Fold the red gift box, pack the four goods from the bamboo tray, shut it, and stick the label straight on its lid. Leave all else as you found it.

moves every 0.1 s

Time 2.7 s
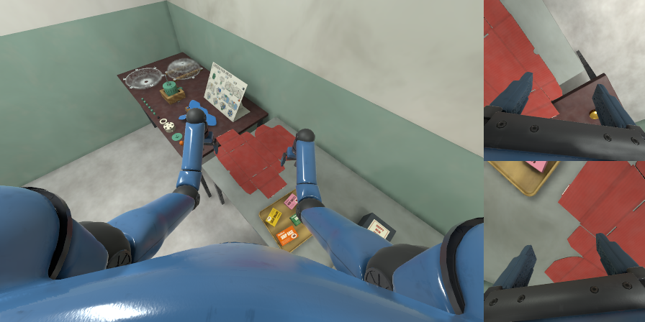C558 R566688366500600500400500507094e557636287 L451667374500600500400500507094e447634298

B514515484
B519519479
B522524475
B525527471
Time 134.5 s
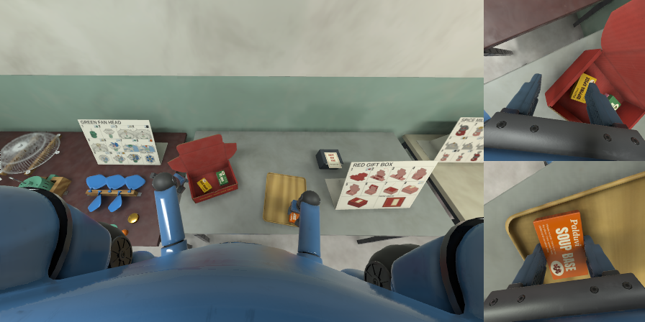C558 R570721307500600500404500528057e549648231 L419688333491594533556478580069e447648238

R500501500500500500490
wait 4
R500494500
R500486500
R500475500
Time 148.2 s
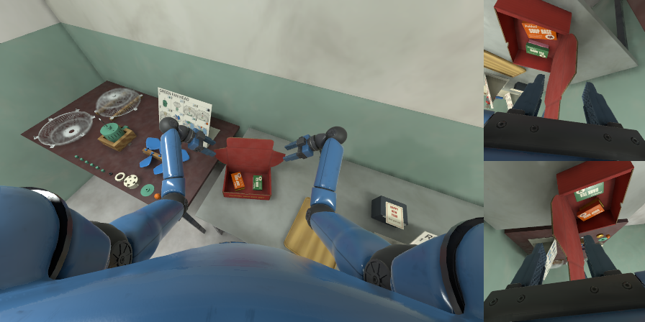C558 R551658364435574517475500403060e565638281 L463658371567574506490500600060e437637292

hold
R489513504499497500490 L511513502499504499490
R479524508498495501470 L521524504498507498470
R477527508499494501500 L524527504498507498500
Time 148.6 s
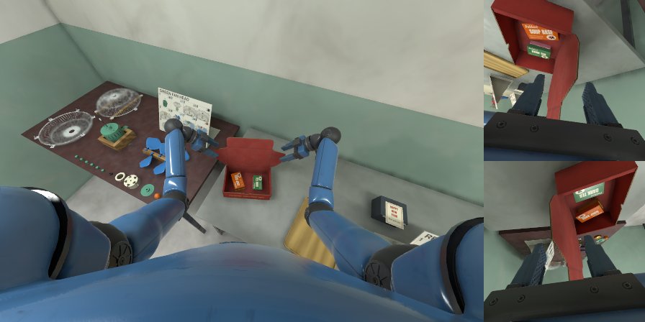C558 R546663366434574513479498402056e564637283 L467664372568573501496502600060e438636294

R480524506500494501460 L520523503500506499460
R488514503500496501466 L512514501501504500460
R497504500 L504504499
L501500498500500500500
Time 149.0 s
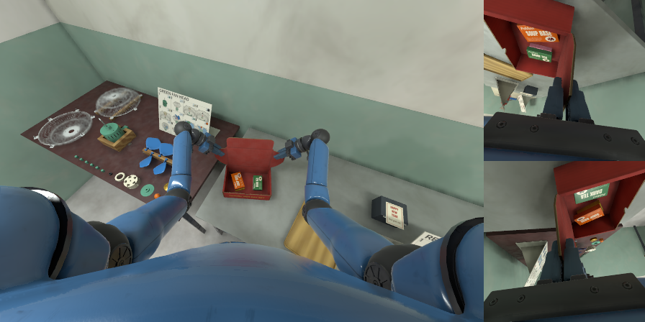C558 R541670367432573509485497401007e562636285 L473670372568573497502502600007e440635294

R500500499500500500497
hold
R500501500500502499500 L500501500500498500497
R500501499500509498500 L500501499500491502500
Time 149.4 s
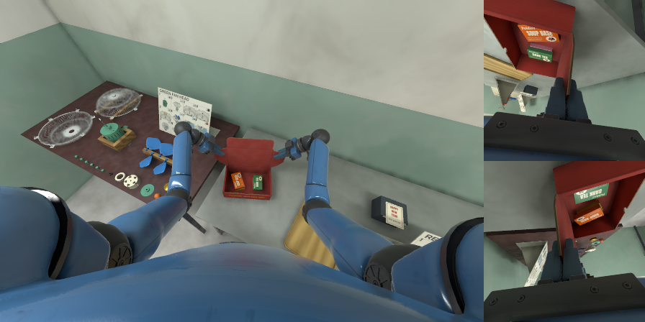C558 R541670367433573509484497401007e562637284 L473670372569573498501503600007e440636294

R500501496500516496500 L500501497500484504500
R499501494499519495500 L500501495500481505500
R499501494499520495500 L499501494500479505500
R499502495499521495500 L500501495500478505500
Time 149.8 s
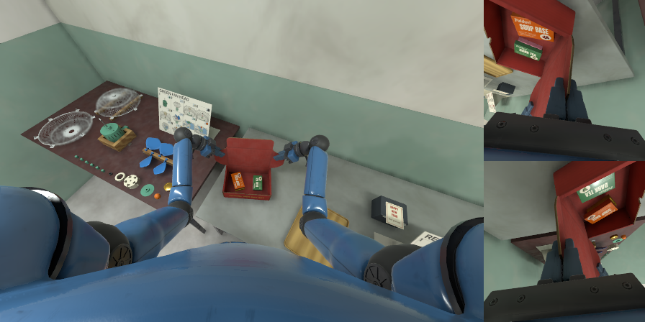C558 R541670366440576523462498408007e559642274 L473670371564576513478502597007e442641283

R498503496498522495500 L501502495499478505500
R498502496498523495500 L501502495499478505500
R498502495498522495500 L502502495499477505500
R497502494498521495500 L502502495498478505500
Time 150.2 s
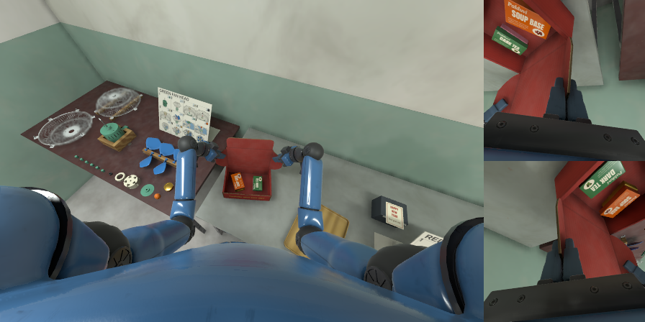C558 R540670364457581541430499428007e555646264 L473670368550580534443501582007e444646272

R497503495498521496500 L502502494498479505500
R496503495498521497500 L503503494498479504500
R496503495497521497500 L503503494498478504500
R496504495497520497500 L503503495497479504500
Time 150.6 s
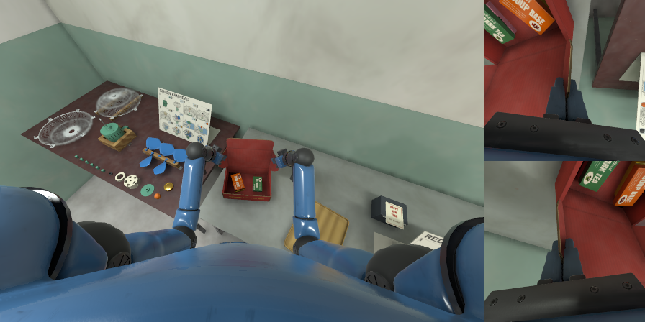C558 R539670362475583550411500455007e552647257 L474670366533583546419500558007e446647264

R496504496497520497500 L504504495497480503500
R496505495497520498500 L504504495497480502500
R495505494497521499500 L504504494497479502500
R494506494496526500500 L505505494496473501500
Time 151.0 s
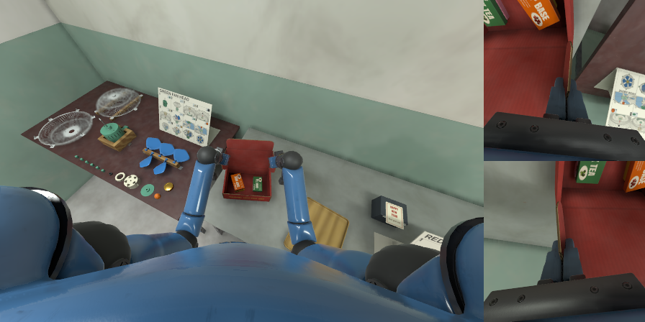C558 R537670360492584553401500485007e550648254 L476670364515585551404500530007e448648261

R493507492497530501500 L507507492497470499500
R495511486505520501500 L504510486505480498500
R497516479514507500500 L500515480514493498500
R498522475520501499500 L498521475521499498500
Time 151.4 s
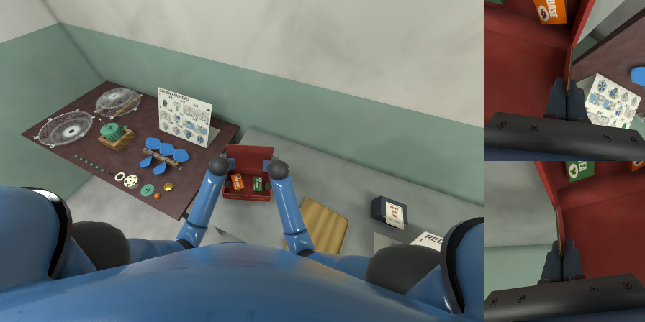C558 R535672355507578562401498514007e551649244 L478672359502578562400502500007e446649252

R499527475524500498500 L497526475524500498500
R500529480523500498500 L498528481523500498500
R501530486520500499500 L498528486520500498500
R501529489518500499500 L498528490518500498500
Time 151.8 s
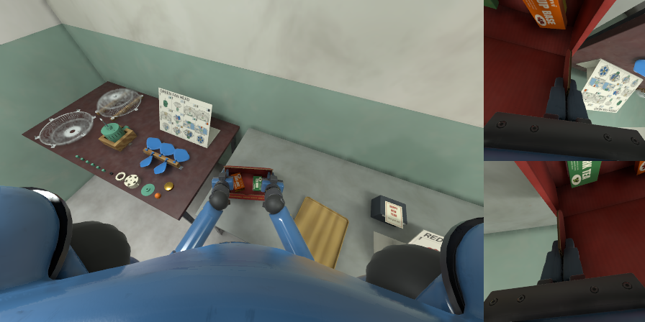C557 R534680346509550586401496513007e560647223 L477680351503550587400505501007e434647232

R501527492515500499500 L498526493515500499500
R501524494512500500500 L499523494512500499500
R501522495512500500500 L499521494511500499500
R500520495511500500500 L499519495511500499500
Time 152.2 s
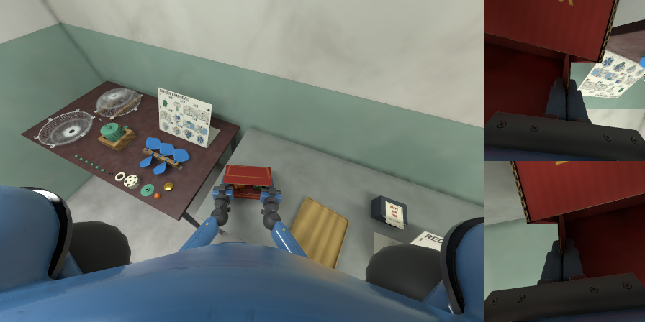C558 R534688342509528595401495511007e563646219 L477689346505529596400505503007e431646228

R500516497509500500500 L499515498509500499500
R501507501500500500500 L500506501500500499500
R502497504490500501500 L500495504490500500500
R502491505486501501500 L499489505486499501500
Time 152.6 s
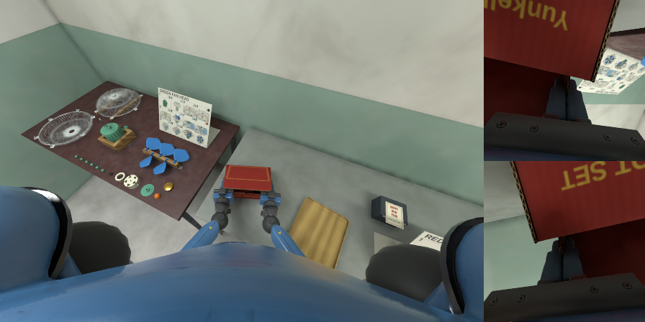C558 R534690341509524597401495510007e563646219 L477691345505524597400506504007e431646228

R502488506485501501500 L499487506485499501500
R502486508484501501500 L500485509484499501500
R502485509484501502500 L500484510484500501500
R501488508487499501527 L500487508488501501527
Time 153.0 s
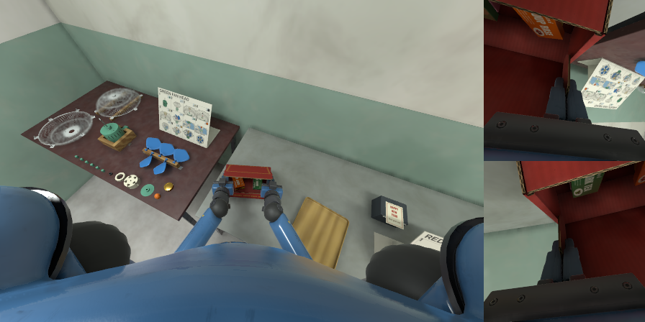C558 R534684344509546588401496512007e561646221 L477684348504547588400504502007e433646229

R501495504493497499500 L499493504494502502500
R502494495498498498500 L499498502498502501529
R503486483 L500499501500501500500
R505484479498496501540 L499506499504500500500
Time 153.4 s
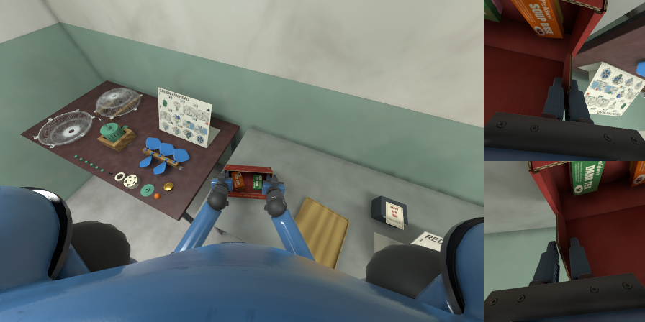C558 R535679342507555583401498510028e561646219 L477681350506555583400503505018e435647230

R508489486493490504540 L497518495508500501500
R510492493491486506534 L496526493511500501500
R510492497491485506500 L496526494511501500500
R510493499491485505500 L496525495510501500500
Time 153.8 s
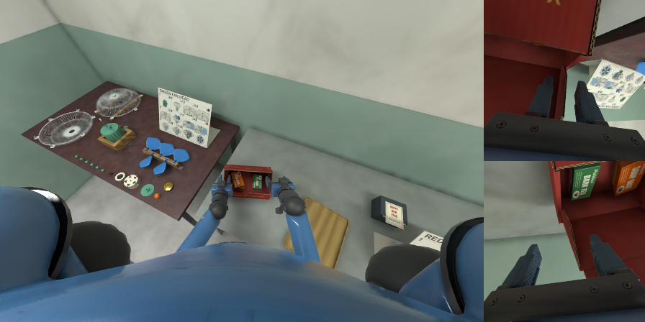C558 R539674338488564576401491492076e555645214 L475690348505543590400501506036e433646228

R511494500491484505500 L496524495510501500500
R512494500491484505500 L498522495509501500464
R515491501488481507500 L500514496506501500500
R518489501485476508500 L500505498
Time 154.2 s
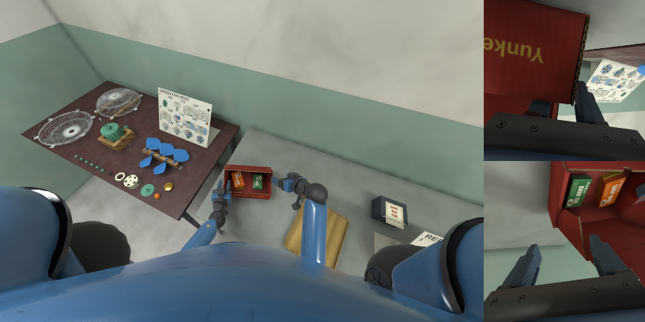C558 R545670338465572559407480469076e549648227 L474699346507531595400500507035e433646229

R517485505490474504500
R513483510497473499500
R506483515505473494500
R499482520512474490500
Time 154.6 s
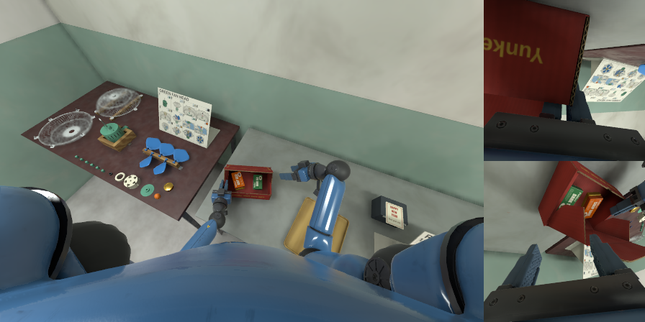C558 R550663341446575537426478436076e555648250 L474699345507531595400500507013e432646228

R495481523516475488500
R494480524517475488500
R495480524518475489500
R496481524518475489500
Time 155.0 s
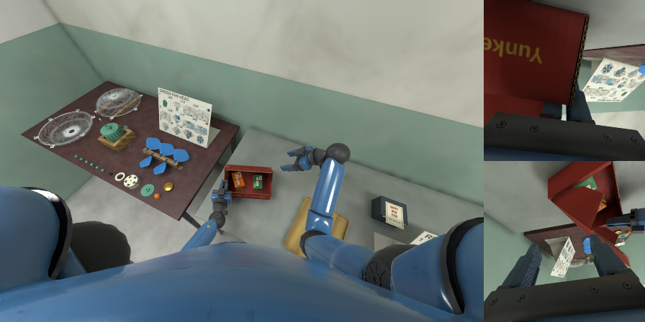C558 R548653352445576535455509411076e559646263 L474699346507531595400500507013e433646228

R495483522518475489500
R491484518517475489500
R477485513512483492500
R460485509506492496500
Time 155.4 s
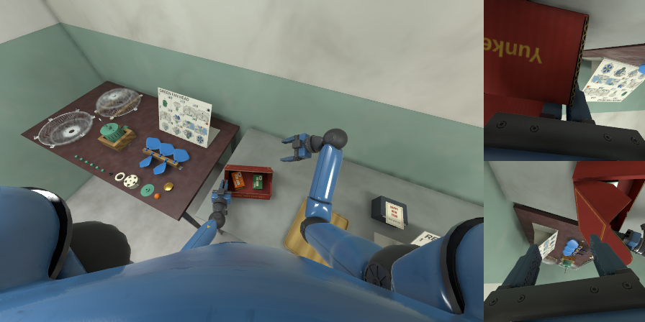C558 R545647359445576534488534407076e559643273 L474699345507531595400500508013e432646228

R447488504503497498500
R443493500
R449498498
R460500499
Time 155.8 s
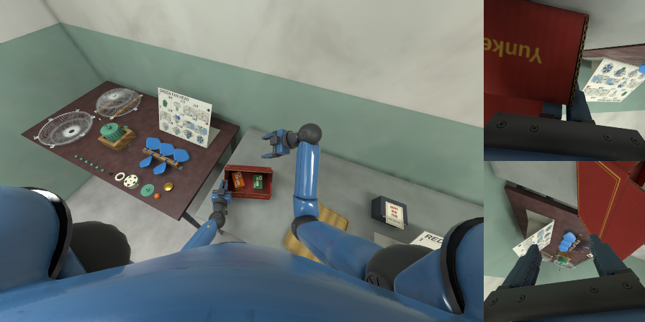C558 R520642361445576535494538408076e552642274 L474699345507531595400500508013e433646228

R476500500
hold
hold
hold
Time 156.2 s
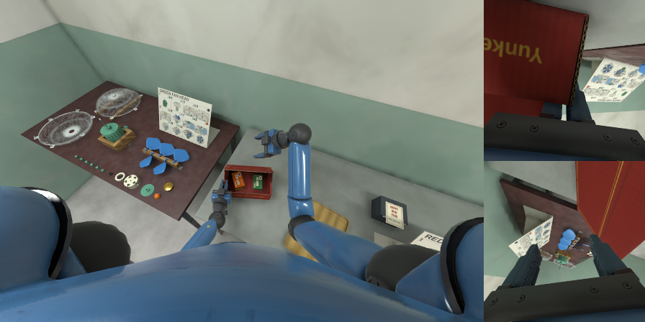C558 R514642361445576535494538408076e550642274 L474699345507531595400500508013e433646228

hold
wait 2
R499501499
hold
hold
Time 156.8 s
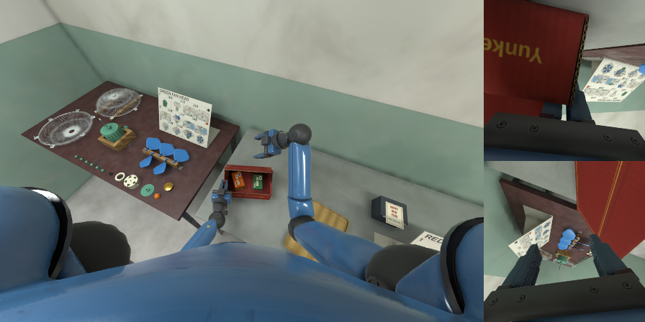C558 R513642360445576535493538408076e550642274 L474699345507531595400500508013e433646228

hold
R500514478502500500500
R500526458503500500500
R499524461503501500500
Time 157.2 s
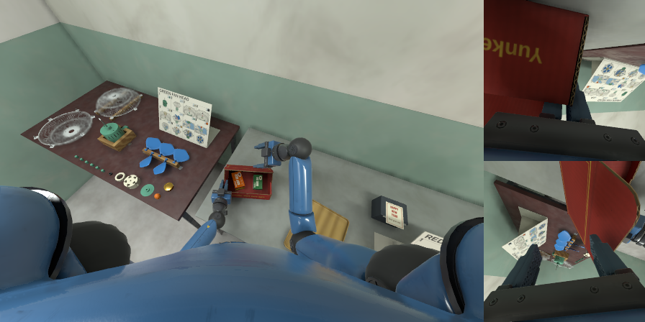C558 R513647351445575537493540408076e550646262 L474699345507531595400500508013e432646228

R498517475503500500500
R498516485500500500500
R499517490496500500500
R499519494492500501500
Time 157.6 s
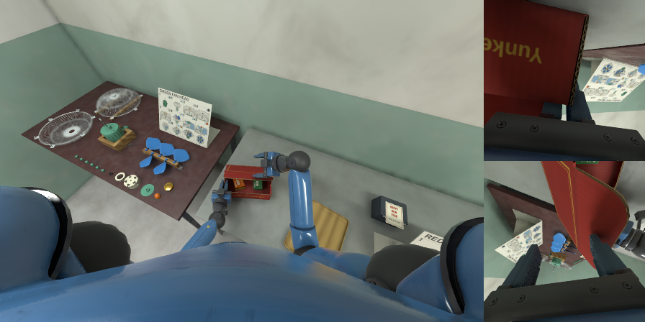C558 R513654343445575536493539408076e551648252 L474699345507531595400500507013e432646228

R500523496489500501500
R500526499488500500500
R500527503489500500500
R501525507490500500500
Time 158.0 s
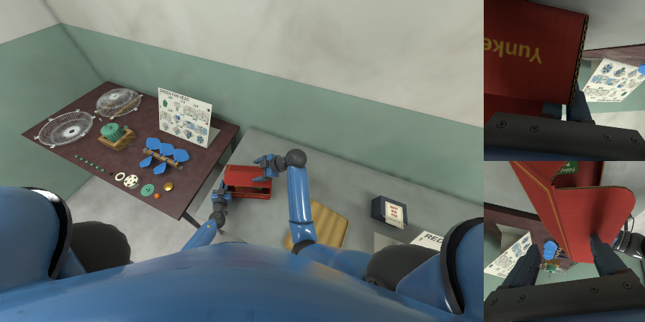C558 R513664342444580522493521403077e551648255 L474699346507531595400500507013e433646229

R501521509492500500500
R501519510493500500500
R501518511496500500473
R501518508510500499500
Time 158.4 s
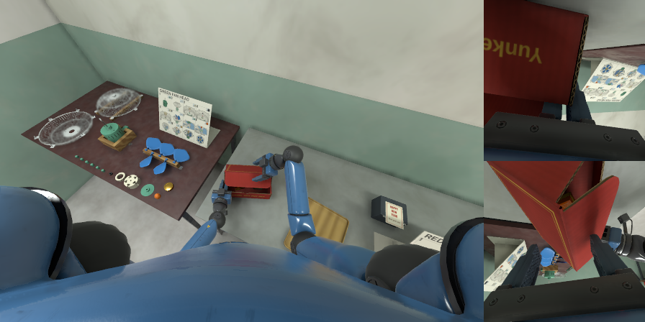C558 R513671345443581515493514401077e551647261 L474699346507531595400500507013e433646229

R500517503522501498460
R500511501516501498460
R501502503505500499500
R501500506
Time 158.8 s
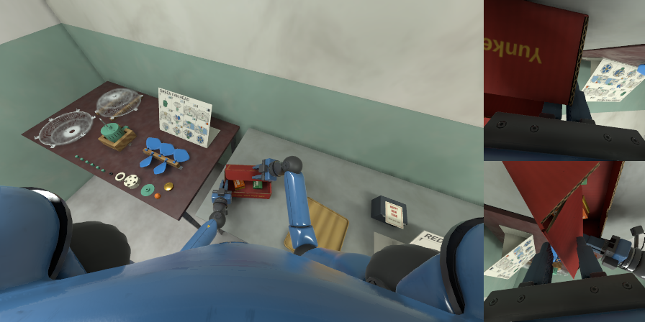C558 R513673345444578529493530405037e551648252 L474699346507531595400500507013e433646229

hold
hold
hold
R500500504498500500500 L500502502500501500517
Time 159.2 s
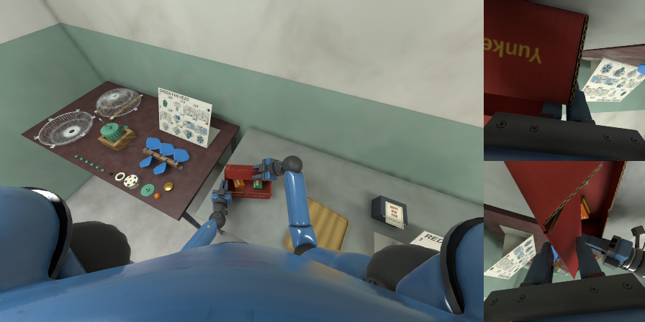C558 R513673346444578528493530405037e551648252 L474699346507531595400500507013e432646229

R500498505496500500500 L501501504
R500499506497500500500 L501499503
R500500504498500500500 L501497498
R500501501 L499492482
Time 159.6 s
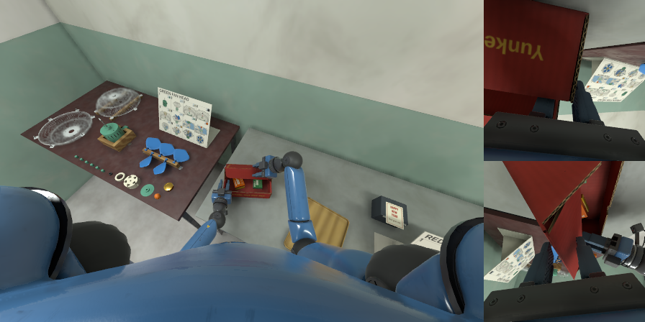C558 R513672346444579525493525403037e551648255 L474697344507532595400500508030e432646228

R500503498502501500500 L497488466
R499509493508501500500 L497485456
R499514488514500499500 L495482456
R499519486519500498500 L486476467
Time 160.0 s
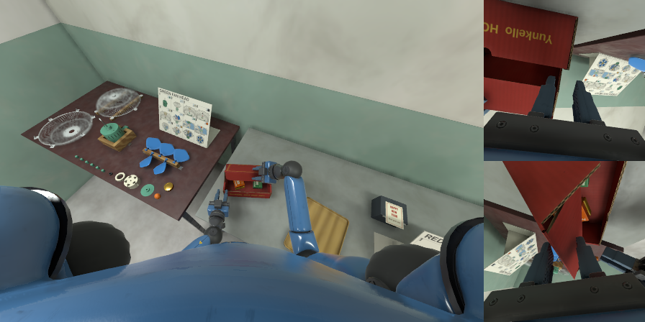C558 R513676344445575537493540408037e551649247 L472690326508532595400500508030e418640220

R498523485522500498500 L479473481
R498526486523500499500 L485482492
R499526488522500499507 L496494498501500500500
R499524491520500498500 L500500501
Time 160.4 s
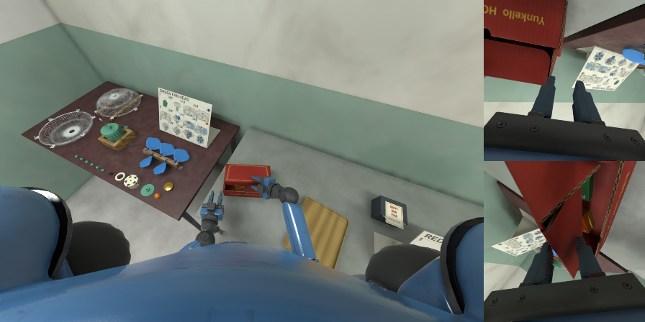C558 R512684339447562557494565424037e554648226 L467683323508531595400500508030e412636214

R500522494514500499527
R500517494493500501500
R500512493474500502540
R500505495472500501500
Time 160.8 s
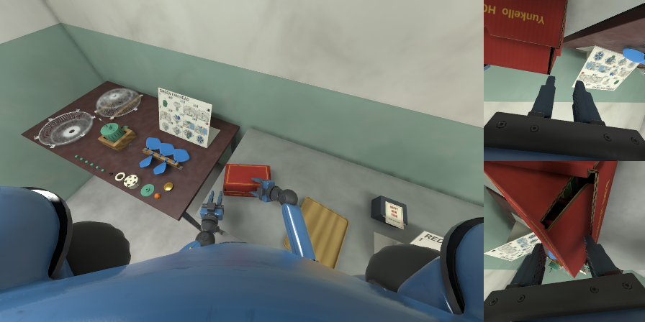C558 R512690336446567550493556417068e554648226 L467683323508531595400500508030e412636214

R500504493475500501500
R500502493478500501500
R500499494480500501500
R500505494482500501500
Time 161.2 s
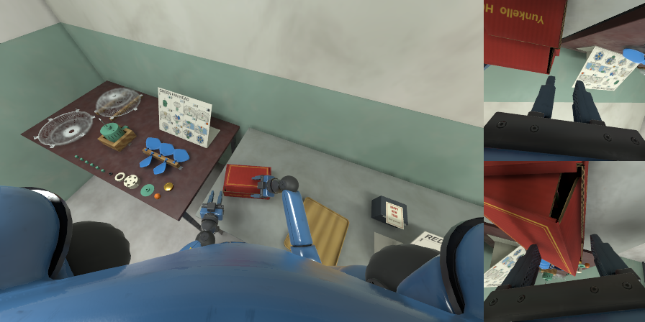C558 R512690333445579527492528404078e552649236 L467683323508531595400500508030e412636213

R500512494485500501500
R500517496489499501500
R500519497493499500503
R500514499497500500503
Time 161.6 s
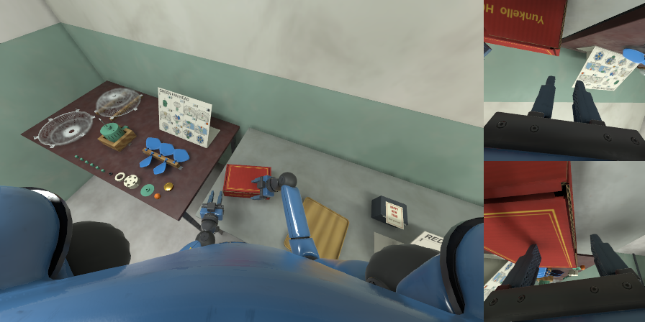C558 R512697331444581516493514401078e552649242 L467683323508531595400500508030e412636213

R499508499
R500504500
R500503500
hold
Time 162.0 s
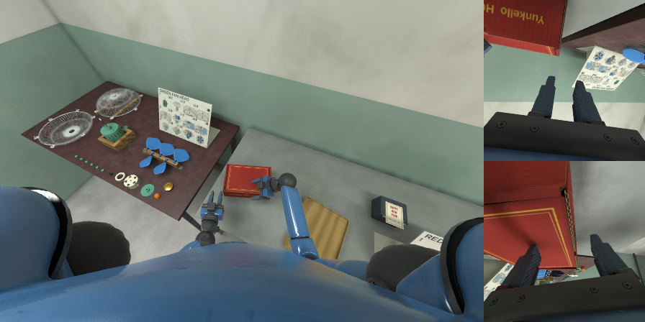C558 R512697331443581516493514401080e552649243 L467683323508531595400500508030e412636213

hold
hold
hold
R498498503
R496490507499500499480
